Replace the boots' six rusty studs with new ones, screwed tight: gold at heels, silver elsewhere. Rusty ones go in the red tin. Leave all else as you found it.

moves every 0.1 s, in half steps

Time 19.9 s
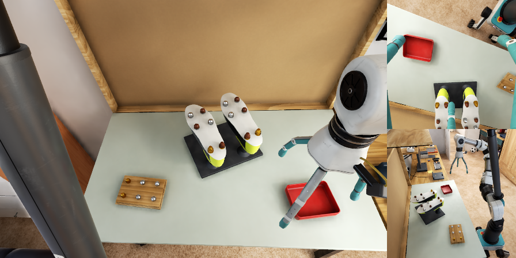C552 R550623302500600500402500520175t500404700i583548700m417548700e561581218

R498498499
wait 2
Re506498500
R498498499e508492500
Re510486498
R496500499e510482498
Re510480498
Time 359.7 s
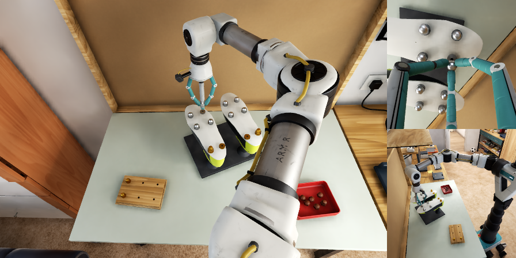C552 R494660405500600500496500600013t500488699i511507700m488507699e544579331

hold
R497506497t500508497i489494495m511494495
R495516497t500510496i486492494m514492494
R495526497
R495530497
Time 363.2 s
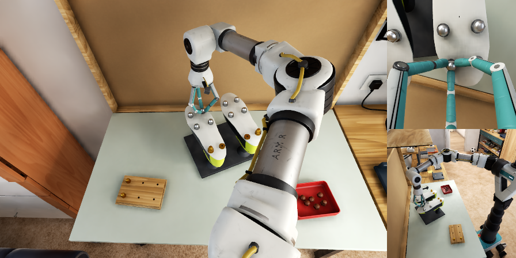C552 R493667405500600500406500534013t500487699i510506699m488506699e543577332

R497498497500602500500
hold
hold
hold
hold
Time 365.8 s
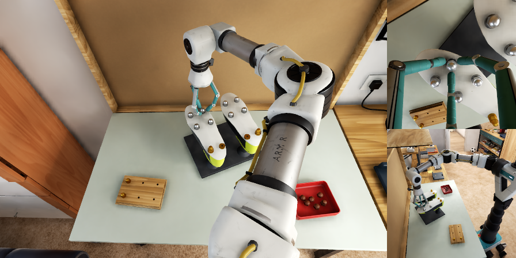C552 R493667405500600500563500422025t500481699i516509699m484509699e543580332

R499498496500350500500
R497498497500348500500
R498498499500348500500
R498498499500350500500
R499496496500350500500e500504500
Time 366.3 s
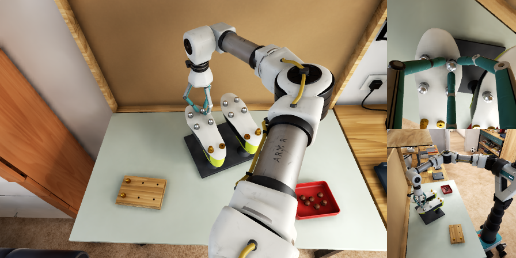C552 R493668405500600500599500512025t500481699i516509699m484509699e543581332

R499496496500350500500
R499496496500350500500
R497496497500354500500t500502500i498499500m502499500
R498498499500380500500t500504500i496498500m504498500
R500498498500410500500t500504500
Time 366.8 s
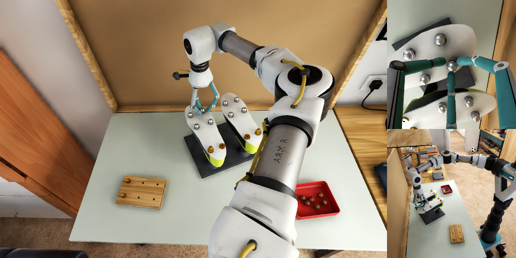C552 R493667404500600500545500589021t500483699i515508699m485508699e544582331

R500498498500442500500t500504500i496498500m504498500
R499496496500466500500t500504500i496498500m504498500
R497496497500490500500t500504500i496498500m501500500
R497498497500514500500t500501500i498498499m503499499
R497498497500556500500t500505498i493495497m508496497
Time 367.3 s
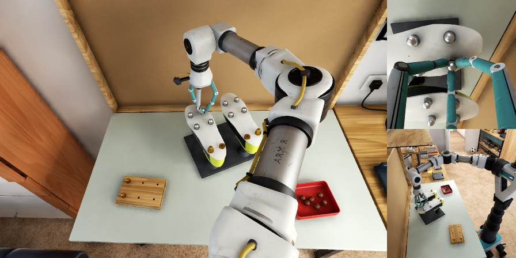C552 R493667404500600500523500597015t500487700i512508700m487507700e544582331

R500498498500596500500t500508496i488492494m514492494e498496500
R499498496500626500500t500510496i486492494m515491494
R497496497502640500500
R497496497500644500500i486494495m513491495
R497496497500646500500
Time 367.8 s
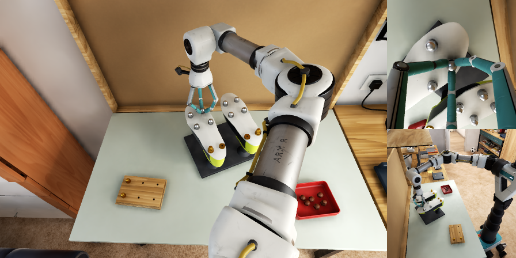C552 R493668405500600500584500554013t500488699i512506699m489507699e544581331

R497496497500648500500
R497496497500648500500
R499496496500648500500e497496503
R499496496500646500500
R499496496500646500500
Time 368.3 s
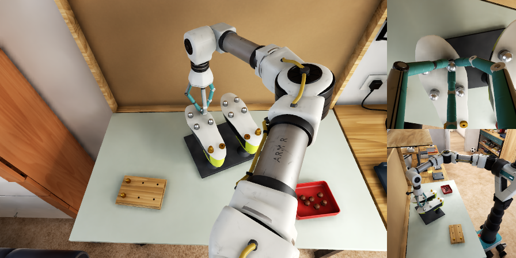C552 R493668405500600500591500459013t500488699i512506699m489507699e543580331

R497496497500646500500
R497496497500648500500i485494494m512491495
R497496497500648500500
R497496497500648500500e498496500
R497496497500648500500
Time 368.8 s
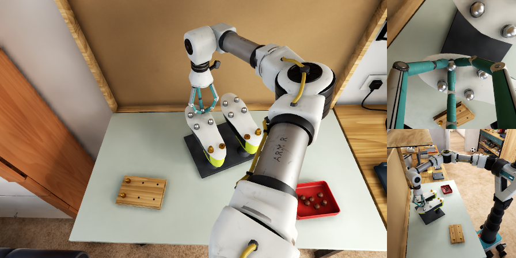C552 R494668405500600500516500401013t500487699i511506699m489506699e543580331

R497496497500648500500
R497496497500646500500
R497496497500646500500
R497496497500646500500e495494503
R497496497500648500500
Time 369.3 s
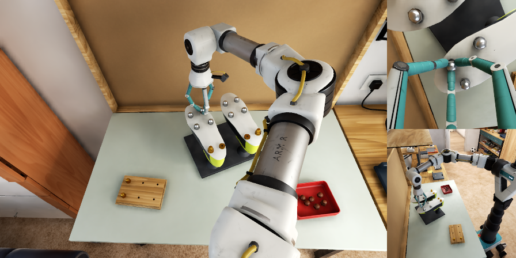C552 R494668405500600500426500433013t500487699i511506699m489506699e543579331

R497496497500648500500i485495495
R497498497500648500500
R497496497500648500500
R497496497500648500500
R497496497500640500500e495494503
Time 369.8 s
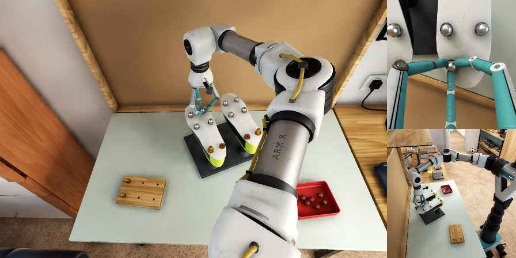C552 R493668405500600500403500525013t500487699i510507699m488505699e543577332

R498496499500602500500
R498496499500560500500i487494495m514493495
hold
hold
hold
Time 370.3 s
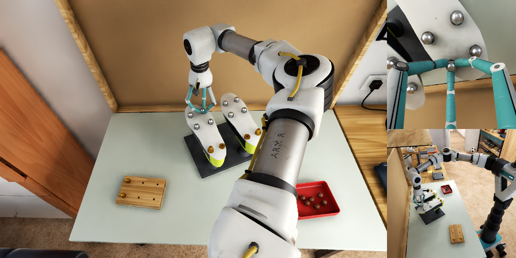C552 R493668405500600500424500565013t500487699i510507699m488505699e542576332

hold
R499496496500496500500t500507498i490495497m511495496
R499496496500490500500t500502499i497498499m504498499
R499498496500478500500t500499500i501500500m499500500
R497498497500460500500t500499500i501501500m499501500
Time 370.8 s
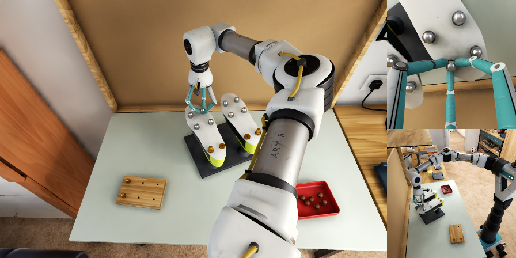C552 R493668405500600500420500560016t500486699i511507699m486506700e542576332

R499498496500426500500t500498500i502501500m499501500
R500498498500392500500t500498500i502501500m499502500
R500498498500366500500t500497500i503501500m498502500
R500498498500354500500
R498496499500350500500t500499500i502501500
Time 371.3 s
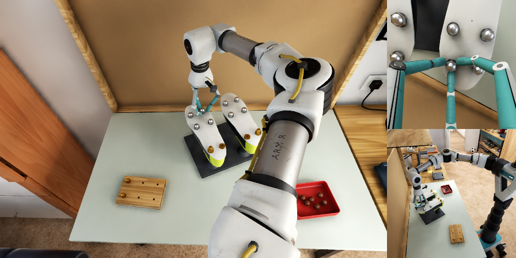C552 R493668405500600500401500488022t500482699i514509699m484508700e543578332

R497496497500350500500m499501500
R497496497500348500500t500499500i502501500e501506498
R499498496502348500500m500501500
R499498496502348500500
R499496496500348500500
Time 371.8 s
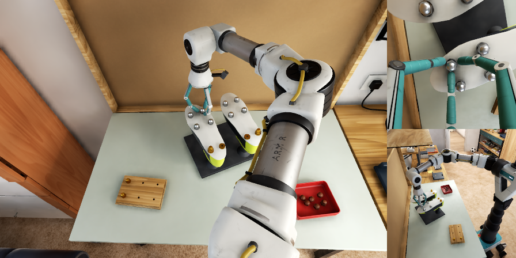C552 R493668405500600500458500409025t500481699i516510699m483509700e543579332

R499496496500348500500
R500498498500348500500
R498498499500348500500e500504498
R498496499500348500500
R497496497500348500500
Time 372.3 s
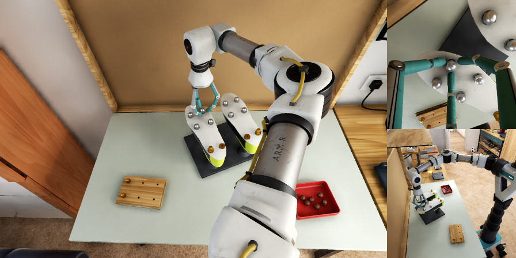C552 R493668405500600500556500417025t500481699i516510699m483509700e543580332

R497496497500350500500
R499498496500350500500
R500498498500348500500
R499498496500348500500
R498496499500348500500e498502500
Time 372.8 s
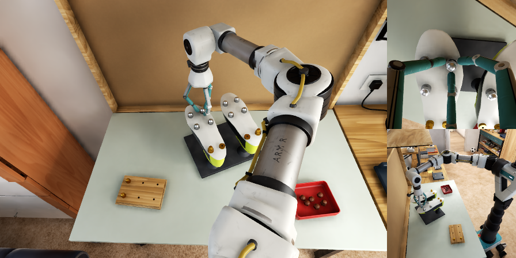C552 R493668404500600499600500504025t500481699i516510699m483509700e543581332

R498496499500348502500
R498496499500348502500
R499496496500348500500
R499498496500354500500t500502501i498499500m503499500
R499496496500378500500t500504501i496498500m505497500
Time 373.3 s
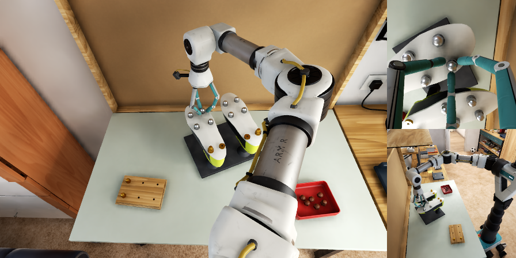C552 R493668404500600500550500587023t500482700i516509699m485509700e543582331

R499498496500410500500t500504500
R500498498500442500500t500506500i496497500m505497500
R498498499500468500500t500506499i496497500m501500499
R498496499500490500500t500505500i500499500
R497498497500514500500t500503498i496497498m507497497
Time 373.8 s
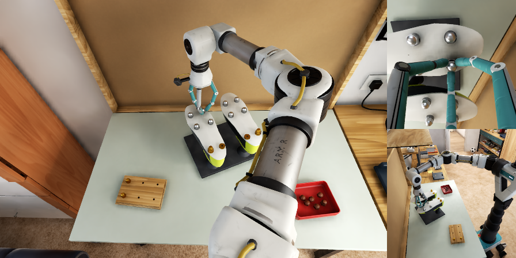C552 R493668404500600500519500598015t500487700i512507700m487507700e543582331

R498498499502556500500t500507497i491495496m513493496
R498498499502596500500i490494496e497496503
R497496497500626500500t500508497i490495496
R497496497500640500500i489496496
R497496497500646500500m511492496
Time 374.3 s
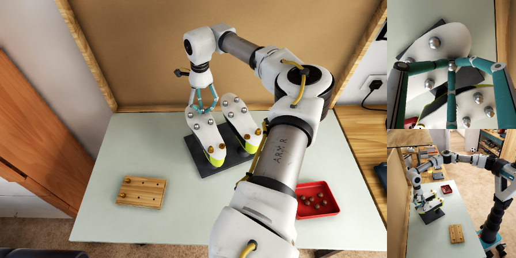C552 R493668404500600500577500564013t500488699i512507699m489507699e543581332

R498496499500648500500
R500496498500648500500i488495496
R499496496500648500500e497496503
R499496496500648500500t500508497m512492495
R499496496502648500500t500509497
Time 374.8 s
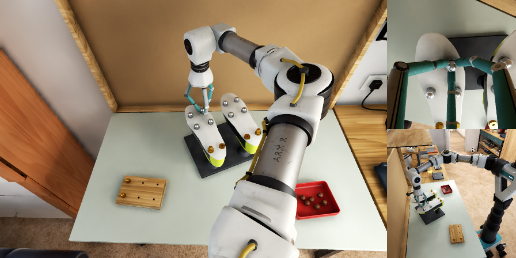C552 R493668405500600500595500470013t500488699i512507699m489506699e543581332

R499498496502648500500i487495495m512491495
R499496496500648500500
R499496496500648500500
R497496497500648500500t500510497i486494495m513491495e495496503
R497496497500648500500
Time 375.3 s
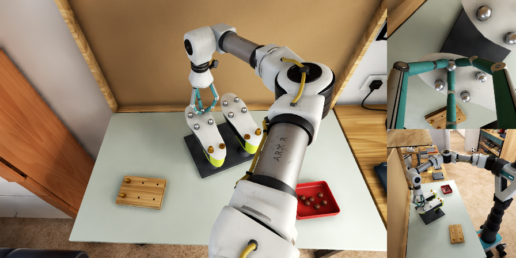C552 R493668405500600500527500404013t500488699i512507699m489506699e543580331

R497496497500648500500
R497496497500648500500m514491495
R497496497500648500500
R497496497500648500500
R497498497500648500500e495496503
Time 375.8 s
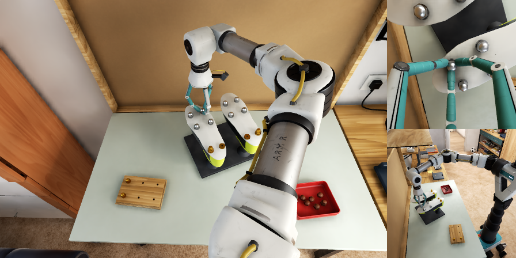C552 R493668405500600500434500425013t500487699i512506699m489506700e543579331

R497498497500648500500
R497498497500646500500
R497498497500648500500
R497496497500648500500
R497496497500648500500e495496503
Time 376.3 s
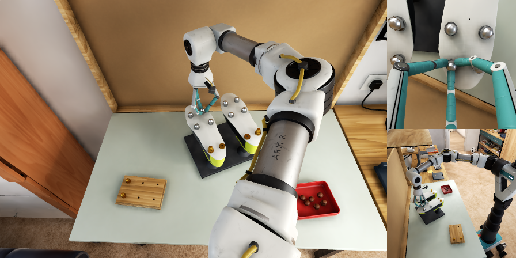C552 R494668405500600500401500515013t500487699i511506699m489505700e543578332

R497498497500640500500
R497498497500604500500
hold
hold
hold
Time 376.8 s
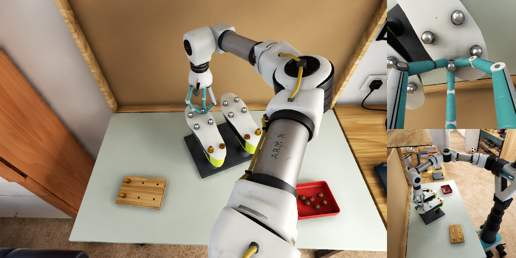C552 R493668405500600500423500564013t500487699i511506699m488505700e542577332

hold
hold
R497498497500496500500t500508497i490497497m510493496
R497498497500490500500t500503499i497499499m504498499
R497498497500476500500t500499500i501500500m499500500
R499498496500460500500t500499500i501501500m499501500
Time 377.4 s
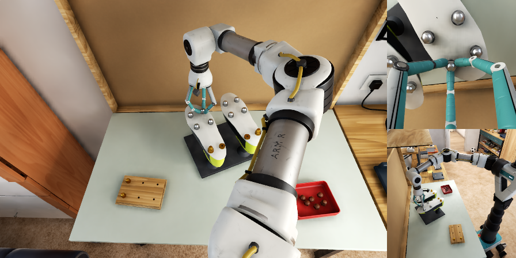C552 R493668405500600500421500561015t500486699i511506699m487505700e542577332

R499498496500428500500t500498500i502501500m499502500
R499496496500396500500t500498500i502501500m499502500
R500496498500372500500t500496500i503502500m497502500
R500496498500362500500t500497500m497502500e500504500
R500496498500358500500
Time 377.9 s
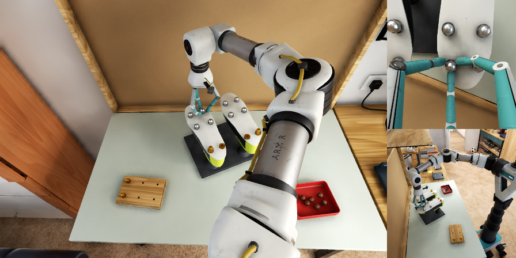C552 R493668405500600500400500500023t500481699i515509699m483508700e543578332

R500496498500358500500i501501500m499502499
R498496499500356500500i501501500m500501499
R499496496500356500500
R499498496500356500500m501500500
R499498496500356500500i501500500
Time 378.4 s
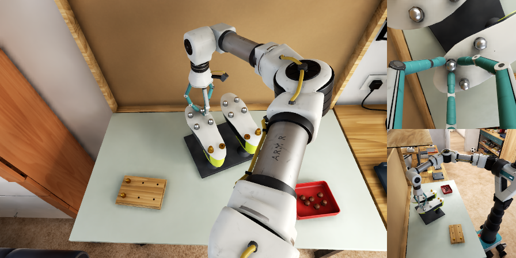C552 R493668405500600500443500418025t500481699i516510699m483509699e543579332

R499498496502356500500
R498496499502356500500
R498496499502356500500e500504500
R497496497500356500500
R497498497500356500500
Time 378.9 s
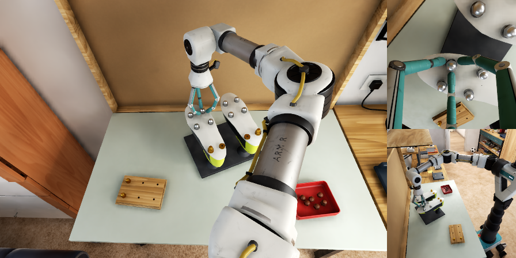C552 R493668405500600500535500407025t500481699i517510699m484509699e543580332

R499498496500356500500
R500498498500356500500
R500496498500358500500
R499496496500358500500e500506500
R497496497500362500500t500503500i498499500m502499500
